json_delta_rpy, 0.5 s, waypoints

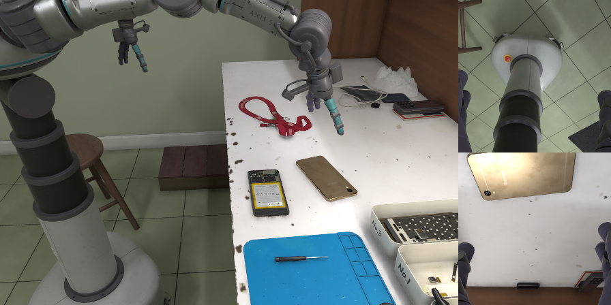R 348 -557 896, 30 -13 -95, 49 87 4, 83, tips 0 -48 96, 8 47 97, -8 47 97. L 275 -25 904, 0 0 -100, 0 -100 0, 83, tips 0 50 96, 8 -49 97, -8 -49 97. Camera -197 -819 1208, 60 58 -56, 68 -73 -3

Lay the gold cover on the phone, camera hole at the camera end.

{"right": {"position": {"x": -0.1, "y": 0.5, "z": -45.0}, "thumb": {"thumb_x": 0.0, "thumb_y": 0.4, "thumb_z": -0.2}, "index": {"index_x": 0.0, "index_y": -0.6, "index_z": -0.1}, "middle": {"middle_x": 0.0, "middle_y": -0.6, "middle_z": -0.1}}, "left": {"position": {"x": 0.3, "y": 0.6, "z": -44.5}}}
